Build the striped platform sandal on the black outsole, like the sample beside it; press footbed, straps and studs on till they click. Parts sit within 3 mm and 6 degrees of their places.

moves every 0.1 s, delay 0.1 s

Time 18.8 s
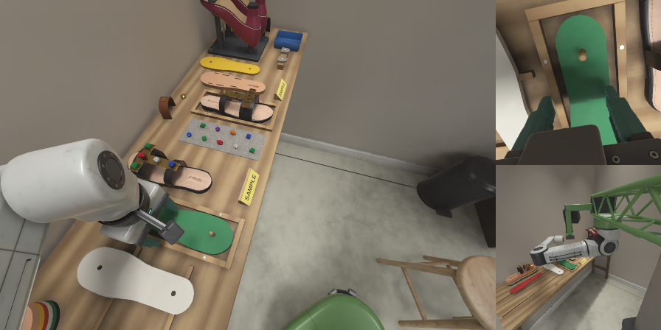C560 R455603267499600500528500596066e478538185 E472560

R497495447500499499500e527494457
R497496451500499499500e526493463
R498497464e520495474
R499498478500499500500e513497484
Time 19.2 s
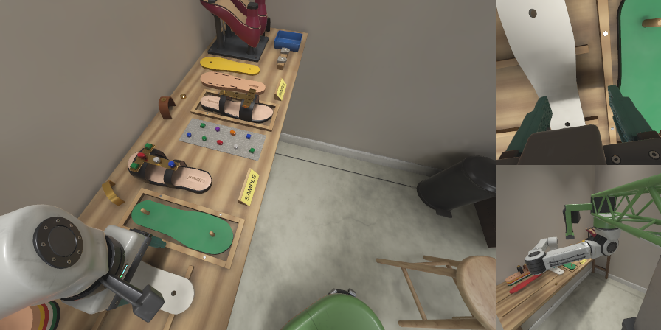C560 R454601246500600500527500596074e489536170 E472560

R500499490
hold
R500500500
hold
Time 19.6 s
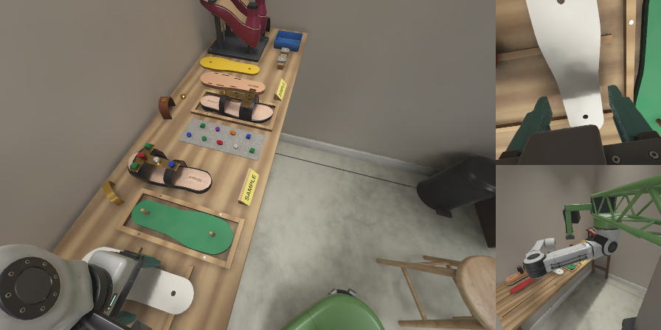C560 R454600242500600500526500597074e490535168 E472560

hold
hold
R500506500
R500513501
R500517501
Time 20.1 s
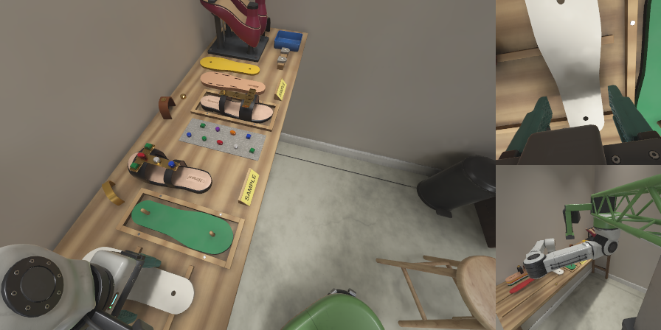C560 R454603243500600500526500597074e490537169 E472560

R501515501
R501511501
R500508500
hold
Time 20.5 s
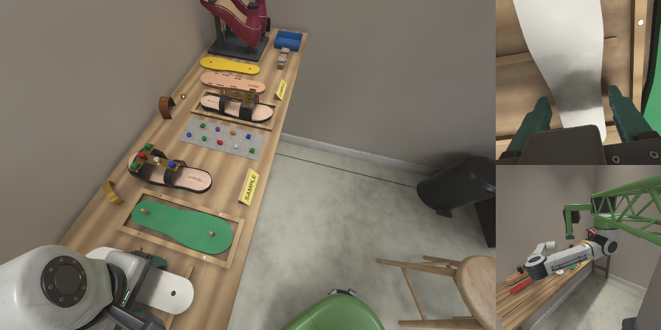C560 R454608243500600500526500596074e490540169 E472560

hold
hold
R500500500500500500477
hold
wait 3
